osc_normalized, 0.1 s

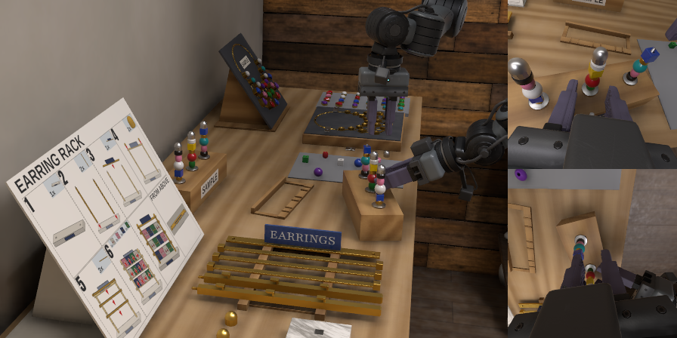R 234 -6 163, 0 1 -100, -100 -7 0, 25. L 223 84 85, 83 -26 -50, -30 -95 0, 40. Base. Camera 364 1515 655, 8 -93 -36, -100 -9 1

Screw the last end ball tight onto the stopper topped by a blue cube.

[-0.020, -0.115, -0.016, -0.004, -0.004, 0.289, 0.48, -0.042, -0.052, 0.027, 0.000, 0.000, 0.000, 0.16, 0.000, 0.000, 0.000]
